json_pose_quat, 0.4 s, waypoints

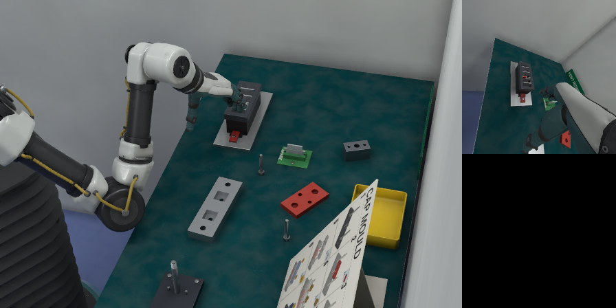R 486 -295 140, 0 0 -100, 100 0 0, 96, tips 15 -12 123, 21 106 124, 4 106 125, -13 107 122, -28 104 102. Base. Camera -282 -1344 1200, 45 58 -67, 76 -64 -4
{"arm": {"position": [0.486, -0.295, 0.140], "rotation": [0.002, -0.707, -0.707, -0.001], "gripper": 0.096, "thumb": [0.015, -0.012, 0.123], "index": [0.021, 0.106, 0.124], "middle": [0.004, 0.106, 0.125], "ring": [-0.013, 0.107, 0.122], "little": [-0.028, 0.104, 0.102]}, "base": [0.000, 0.000, 0.000]}

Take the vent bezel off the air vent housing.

{"arm": {"position": [0.485, -0.295, 0.140], "rotation": [0.001, -0.707, -0.707, -0.001]}, "base": [0.002, -0.010, 0.074]}
